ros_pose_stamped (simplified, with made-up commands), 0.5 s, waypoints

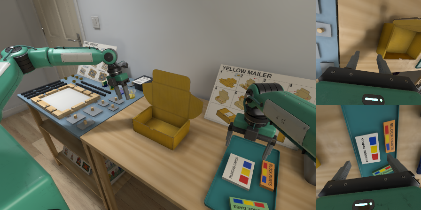R 622 -369 121, 1 -1 -100, 4 -100 1, 105. L 623 214 143, 1 -26 -96, 1 -96 26, 51. Base. Camera 118 -372 562, 68 50 -53, 58 -81 -2
right_pose: {position: {x: 0.6224, y: -0.3691, z: 0.1214}, orientation: {x: 1.000, y: 0.022, z: 0.005, w: 0.003}}
right_gripper: {position: 0.1047}
left_pose: {position: {x: 0.6231, y: 0.2145, z: 0.1427}, orientation: {x: 0.991, y: 0.005, z: 0.002, w: 0.133}}
left_gripper: {position: 0.0505}
base: {forward: 0.0000, left: 0.0000, turn_left: 0.000}

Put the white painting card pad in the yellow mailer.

right_pose: {position: {x: 0.6220, y: -0.3712, z: 0.0800}, orientation: {x: 1.000, y: 0.022, z: 0.005, w: 0.003}}
right_gripper: {position: 0.1017}
left_pose: {position: {x: 0.6231, y: 0.2145, z: 0.1427}, orientation: {x: 0.991, y: 0.005, z: 0.002, w: 0.134}}
base: {forward: 0.0000, left: -0.0001, turn_left: 0.000}
